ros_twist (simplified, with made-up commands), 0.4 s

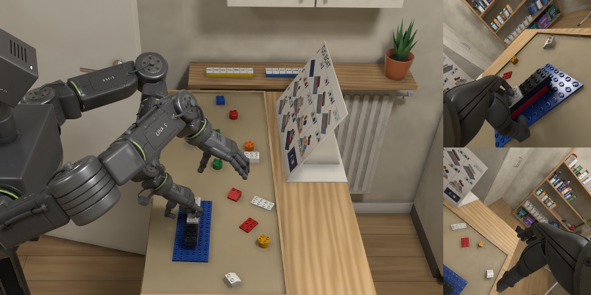R 535 -10 332, 0 0 -100, 100 0 0, 81, tips 13 -10 103, 18 89 104, 3 90 105, -11 90 102, -24 88 86. L 432 95 54, 2 0 -100, -100 2 -2, 27, tips 13 -12 90, 14 -67 88, 6 -37 62, -8 -33 56, -18 -33 50. Base. Camera 529 -953 1172, 0 77 -64, 100 1 1

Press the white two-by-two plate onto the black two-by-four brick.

right_twist: {linear: {x: 0.000, y: 0.000, z: 0.000}, angular: {x: 0.00, y: 0.00, z: 0.00}}
right_gripper: {position: 0.081}
right_thumb: {thumb_x: 0.000, thumb_y: 0.000, thumb_z: 0.000}
right_index: {index_x: 0.000, index_y: 0.000, index_z: 0.000}
right_middle: {middle_x: 0.000, middle_y: 0.000, middle_z: 0.000}
right_ring: {ring_x: 0.000, ring_y: 0.000, ring_z: 0.000}
right_little: {little_x: 0.000, little_y: 0.000, little_z: 0.000}
left_twist: {linear: {x: 0.000, y: -0.001, z: 0.029}, angular: {x: 0.00, y: 0.00, z: 0.00}}
left_gripper: {position: 0.028}
left_thumb: {thumb_x: 0.000, thumb_y: 0.000, thumb_z: 0.000}
left_index: {index_x: -0.004, index_y: -0.003, index_z: 0.007}
left_middle: {middle_x: 0.000, middle_y: 0.000, middle_z: 0.000}
left_ring: {ring_x: 0.000, ring_y: 0.000, ring_z: 0.000}
left_little: {little_x: 0.000, little_y: 0.000, little_z: 0.000}
cmd_vel: {linear: {x: 0.000, y: 0.000}, angular: {z: 0.000}}
